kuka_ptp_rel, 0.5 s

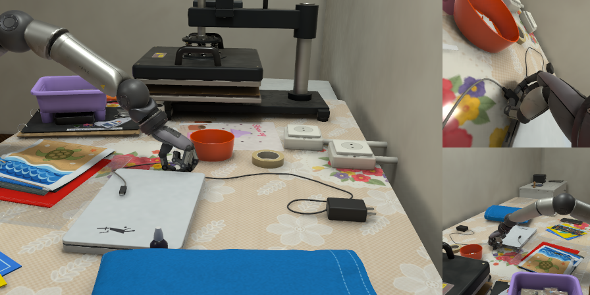R joints 119 15 -46 68 49 -24 -24, 538 -542 6, -5 -6 -100, 72 -70 1, 8, tips 15 24 91, 15 51 93, 5 38 53, -9 36 46. Torso joints 578. Camera 5 -1340 430, 59 72 -35, 78 -63 2

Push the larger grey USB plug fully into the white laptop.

PTP_REL {A1 -0.08, A2 0.07, A3 -0.07, A4 -0.26, A5 -0.08, A6 -0.16, A7 0.13}
GRIP(0.0)
